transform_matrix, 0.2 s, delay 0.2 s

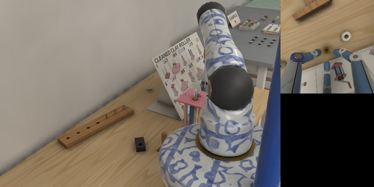R 231 -554 49, 1 0 -100, 90 43 1, 35, tips 0 -25 147, 22 13 146, -22 12 147. Base. Camera -45 716 785, 39 -78 -48, -90 -42 -5
matrix: -0.427 0.904 0.007 0.231 0.904 0.427 0.005 -0.554 0.001 0.009 -1.000 0.049; gripper: 0.035; thumb: 0.000 -0.025 0.147; index: 0.022 0.013 0.146; middle: -0.022 0.012 0.147
base: 0.000 0.000 0.000

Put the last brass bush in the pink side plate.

matrix: -0.427 0.904 0.008 0.229 0.904 0.427 0.004 -0.552 0.001 0.009 -1.000 0.021; gripper: 0.034
